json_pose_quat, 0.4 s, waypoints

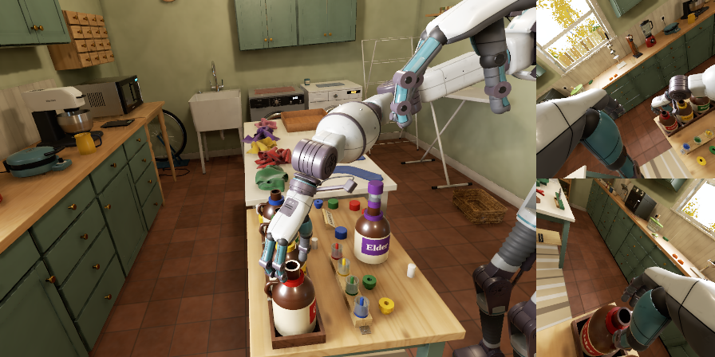R 877 229 172, 1 -2 -100, 76 65 -1, 60, tips 22 17 153, 34 98 155, 9 98 155. L 651 378 550, 0 0 -100, -100 0 0, 119, tips 22 14 152, 30 -130 154, 6 -130 154. Camera 925 804 664, -2 -91 -42, -100 6 -8
{"right": {"position": [0.877, 0.229, 0.172], "rotation": [0.007, 0.421, 0.907, -0.006], "gripper": 0.060, "thumb": [0.022, 0.017, 0.153], "index": [0.034, 0.098, 0.155], "middle": [0.009, 0.098, 0.155]}, "left": {"position": [0.651, 0.378, 0.550], "rotation": [0.001, 0.707, -0.707, 0.002], "gripper": 0.119, "thumb": [0.022, 0.014, 0.152], "index": [0.030, -0.130, 0.154], "middle": [0.006, -0.130, 0.154]}}

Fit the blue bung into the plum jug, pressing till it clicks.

{"right": {"position": [0.860, 0.173, 0.221], "rotation": [0.001, 0.421, 0.907, -0.003], "gripper": 0.059, "thumb": [0.022, 0.018, 0.153], "index": [0.034, 0.099, 0.155], "middle": [0.009, 0.099, 0.155]}, "left": {"position": [0.650, 0.378, 0.550], "rotation": [0.001, 0.707, -0.707, 0.000]}}
